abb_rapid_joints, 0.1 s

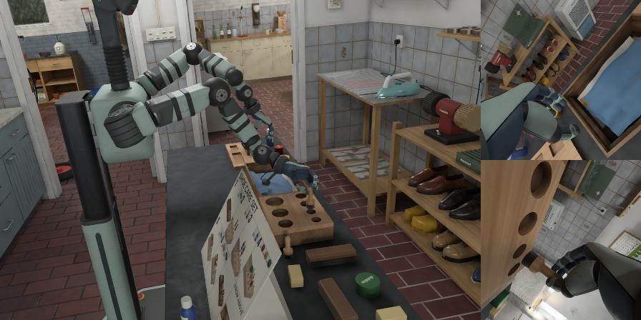R joints 107 -13 8 84 60 21 -22, 606 -296 138, 11 -90 -41, 99 14 -4, 10, tips 13 27 104, 18 49 105, 4 49 106, -10 44 102. L joints 120 21 50 94 51 -2 -20, 555 131 182, -21 1 -98, -98 4 21, 36, tips 13 -15 105, 18 -63 105, 4 -64 105, -11 -64 102. Torso joints 768. Base. Camera 227 -1350 728, 14 91 -39, 98 -19 -8
T_ROB_R: MoveAbsJ [107.2,-12.7,8.2,83.8,60.1,20.5,-22.1], vmax, fine, tool0;
T_ROB_R: g_MoveTo 9.6;
T_ROB_R: Set_thumb [13.4,26.9,104.4];
T_ROB_R: Set_index [17.9,49.2,105.5];
T_ROB_R: Set_middle [4.0,49.1,105.7];
T_ROB_R: Set_ring [-10.3,43.5,101.6];
T_ROB_L: MoveAbsJ [120.2,21.5,50.3,94.2,51.1,-2.4,-20.2], vmax, fine, tool0;
T_ROB_L: g_MoveTo 36.1;
T_ROB_L: Set_thumb [12.7,-14.8,104.6];
T_ROB_L: Set_index [17.9,-63.2,105.3];
T_ROB_L: Set_middle [3.6,-63.9,105.1];
T_ROB_L: Set_ring [-10.7,-63.7,102.3];
Set_torso [767.8];
Set_base [0.0,0.0,0.0];

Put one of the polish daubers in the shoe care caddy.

T_ROB_R: MoveAbsJ [106.3,-12.9,8.1,82.8,60.1,20.4,-22.2], vmax, fine, tool0;
T_ROB_R: g_MoveTo 0.0;
T_ROB_R: Set_thumb [14.1,43.2,99.1];
T_ROB_R: Set_index [17.2,39.9,102.2];
T_ROB_R: Set_middle [4.2,41.6,102.4];
T_ROB_L: g_MoveTo 36.3;
T_ROB_L: Set_thumb [12.8,-14.6,104.6];
T_ROB_L: Set_index [17.9,-63.3,105.3];
T_ROB_L: Set_middle [3.7,-63.9,105.1];
T_ROB_L: Set_ring [-10.7,-63.7,102.2];
Set_base [-0.3,-0.1,0.0];
